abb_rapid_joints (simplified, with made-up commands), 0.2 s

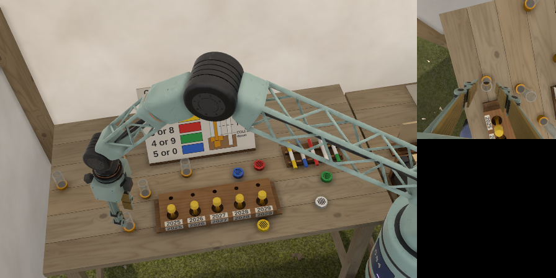R joints 21 60 77 0 43 0, 903 -336 104, -1 0 -100, -36 -93 0, 56. Torso joints 290. Base. Camera 656 580 1540, -4 -64 -77, -99 14 -6
MoveAbsJ [21.0,60.4,77.3,-0.1,42.6,0.1], v10, fine, tool0;
g_MoveTo 55.7;
Set_torso [290.3];
Set_base [0.0,0.0,0.0];

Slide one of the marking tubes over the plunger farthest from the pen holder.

MoveAbsJ [21.0,61.7,77.3,-0.1,41.2,0.1], v100, fine, tool0;
Set_base [0.1,0.0,0.0];
